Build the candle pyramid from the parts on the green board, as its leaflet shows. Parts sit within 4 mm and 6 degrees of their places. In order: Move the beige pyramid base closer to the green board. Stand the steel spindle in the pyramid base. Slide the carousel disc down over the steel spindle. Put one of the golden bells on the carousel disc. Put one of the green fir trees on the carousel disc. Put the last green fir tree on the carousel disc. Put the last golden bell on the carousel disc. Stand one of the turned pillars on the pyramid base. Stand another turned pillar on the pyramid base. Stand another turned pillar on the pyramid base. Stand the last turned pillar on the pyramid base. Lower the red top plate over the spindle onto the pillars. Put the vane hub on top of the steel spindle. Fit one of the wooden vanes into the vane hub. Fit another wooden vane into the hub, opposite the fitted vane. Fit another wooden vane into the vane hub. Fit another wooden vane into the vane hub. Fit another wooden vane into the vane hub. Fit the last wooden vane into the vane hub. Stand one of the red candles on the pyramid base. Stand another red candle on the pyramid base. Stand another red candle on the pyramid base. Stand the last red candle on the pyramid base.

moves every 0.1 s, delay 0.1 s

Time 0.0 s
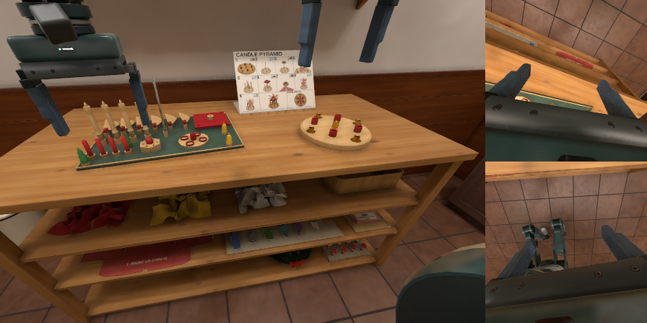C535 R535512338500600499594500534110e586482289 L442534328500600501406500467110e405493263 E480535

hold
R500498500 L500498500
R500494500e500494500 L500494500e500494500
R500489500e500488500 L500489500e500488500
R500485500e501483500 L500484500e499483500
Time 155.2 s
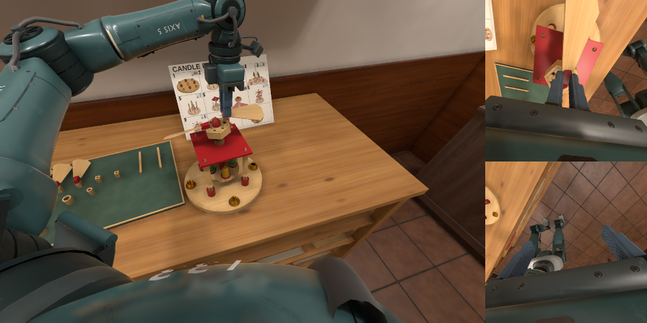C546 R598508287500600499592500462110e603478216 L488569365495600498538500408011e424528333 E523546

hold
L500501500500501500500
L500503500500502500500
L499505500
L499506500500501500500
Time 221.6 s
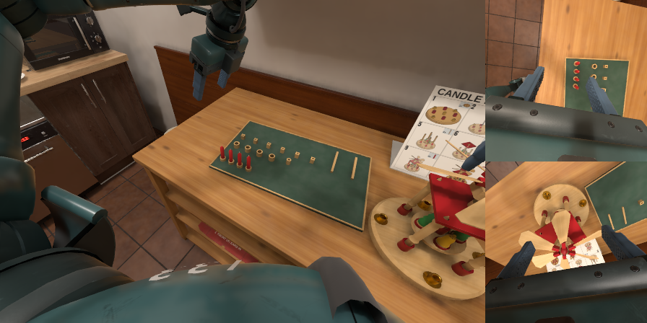C546 R591553290519597517433500574110e628531233 L479554365468591527562499578069e425505326 E523546

B511517569
B511518572
B512519576
B512519577
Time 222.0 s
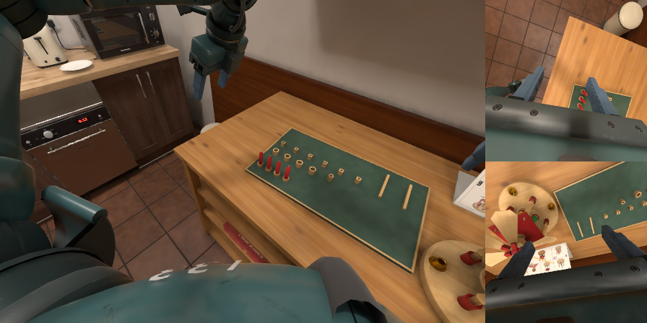C546 R591553290519597517433500574110e628531233 L479554365468591527562499578069e425505326 E523546

B512518576
B512518574
B511517569
B510515563
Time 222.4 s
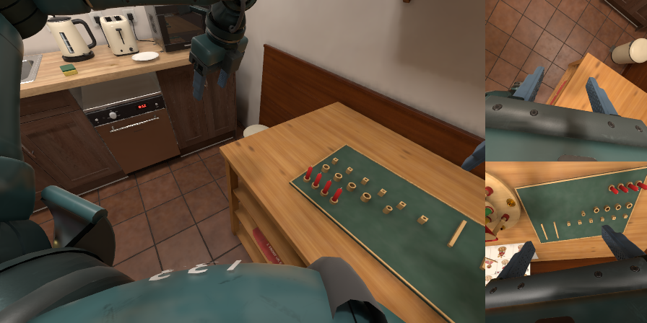C546 R591553290519597517433500574110e628531233 L479554365468591527562499578069e425505326 E523546

B509513556
B508511548
B506509538
B505507528
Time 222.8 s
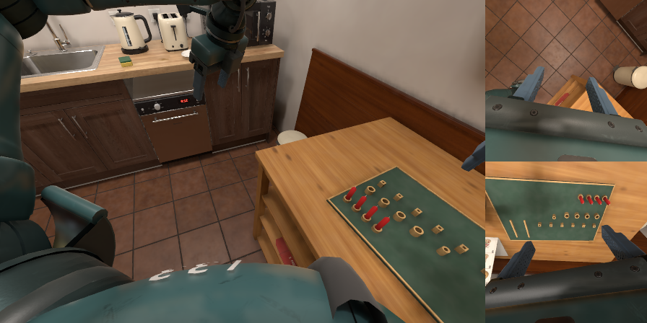C546 R591553290520597517433501574110e629531233 L479554365468591527563499578069e425505326 E523546

B503504517
hold
hold
hold
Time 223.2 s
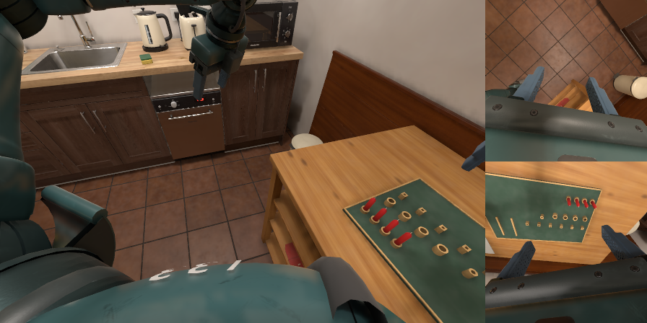C546 R591553290520597517433501574110e629531232 L479554365468591527562499578069e425505325 E523546

hold
hold
hold
hold
